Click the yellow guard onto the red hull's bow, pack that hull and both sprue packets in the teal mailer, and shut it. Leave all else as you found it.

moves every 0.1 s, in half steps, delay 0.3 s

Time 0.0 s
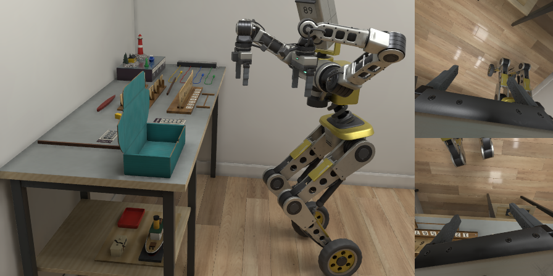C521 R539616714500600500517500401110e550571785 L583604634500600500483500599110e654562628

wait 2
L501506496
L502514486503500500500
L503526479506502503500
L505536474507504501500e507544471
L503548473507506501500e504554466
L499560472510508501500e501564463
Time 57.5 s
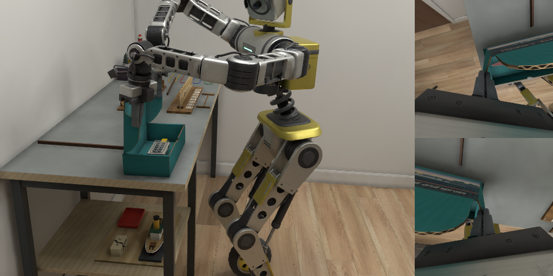C521 R459614644501600502481499598001e472532707 L450614568488599503544502590002e523568538

R525532482497532530500e539458433 L524530509511468529500
R526536486500518535500 L524534503510482534500
R524538492502508537500 L523536499510490536500
R522538496503504535500e547488413 L521536498509496535500
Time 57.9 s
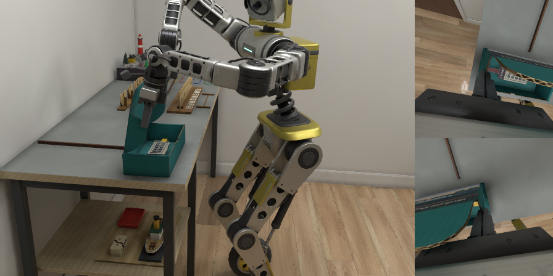C521 R463617639487599501516501599001e478525699 L455617572474596503510500600002e530570533

R520536496504502531500e529508427 L518532498506500529526
R513524498502500515500 L511522499502500515500
hold
R501508499498500496500
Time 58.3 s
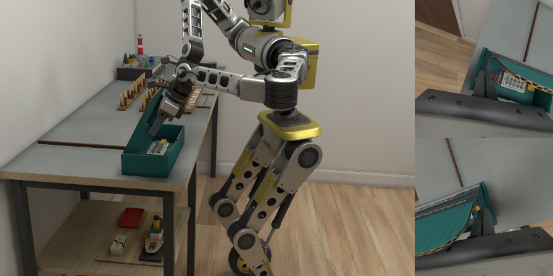C521 R469623637455589505523506597001e491518677 L460624572443582506502494600007e551577525

L501496499
L517476496
L531456496
L535452494
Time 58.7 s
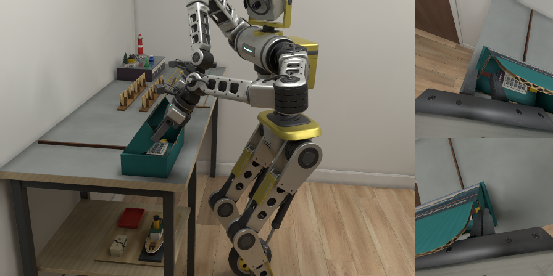C521 R469625637450587506523506597001e492518675 L461626572440580507502493600028e552577525

L529462489
L514478467
L498490446500502500503
R504512501501498501500e494508495 L483490433500510497500
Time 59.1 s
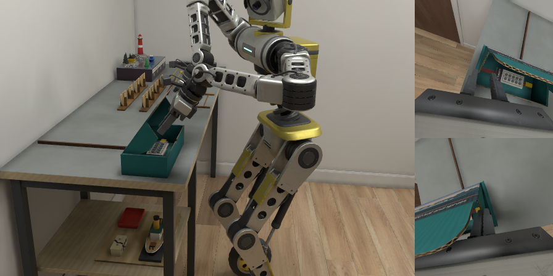C521 R469625637450586506523507597001e492518675 L468617571440580507502494600028e559574524

R507516501503496506500e497512486 L472482436500522492511
R506514500500498503500 L461456472498544482500e449482502
Re496502496 L454430515495566476508e401472513
L453418536492576473500e378464527
